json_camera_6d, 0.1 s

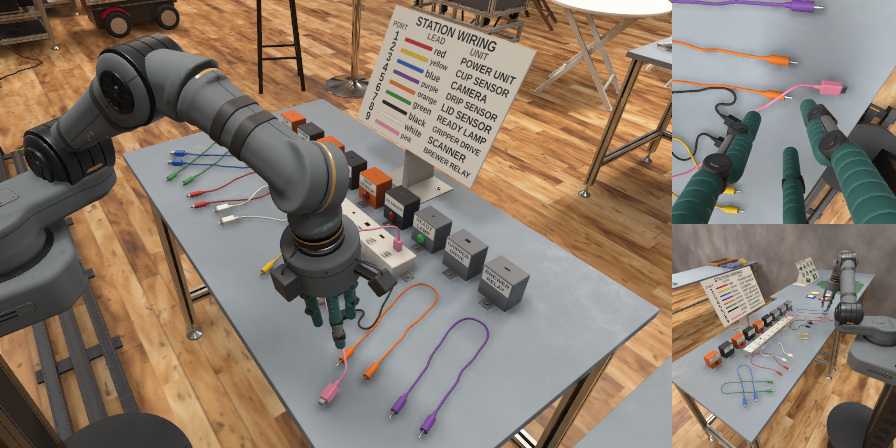R 0 153 725, 10 69 72, 19 70 -69, 46. Base. Camera 694, 0 -78 -62
{"arm": {"position": [0.000, 0.153, 0.725], "rotation": [0.976, -0.208, 0.059, 0.190, 0.695, -0.693], "gripper": 0.046}, "base": [0.000, 0.000, 0.000]}

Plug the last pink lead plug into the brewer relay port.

{"arm": {"position": [-0.014, 0.175, 0.719], "rotation": [0.976, -0.124, 0.180, 0.218, 0.601, -0.769], "gripper": 0.046}, "base": [0.000, 0.000, 0.000]}
